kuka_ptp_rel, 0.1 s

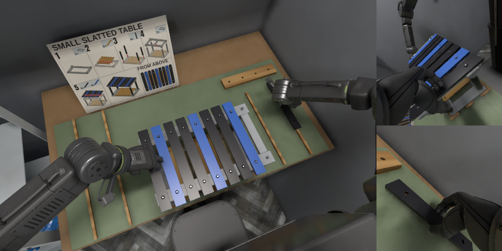R joints 79 53 -123 84 55 -73 140, 473 -446 41, 0 0 -100, 1 -100 0, 25, tips 13 20 104, 20 57 106, 5 57 105, -8 35 47, -18 34 43. L joints 85 68 -92 130 101 -58 -34, 358 159 249, 1 9 -100, 1 100 9, 34, tips 13 -15 105, 20 -61 104, 5 -61 104, -9 -33 56, -18 -33 50. Torso joints 851. Base. Camera 212 102 847, 35 -15 -92, -35 -94 2

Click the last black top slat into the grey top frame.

R: PTP_REL {A1 0.00, A2 -0.10, A3 0.03, A4 -0.09, A5 0.06, A6 -0.03, A7 -0.03}
R: GRIP(9.9)
L: GRIP(40.8)
L: SET_index({index_x 0.1, index_y -1.6, index_z 1.2})
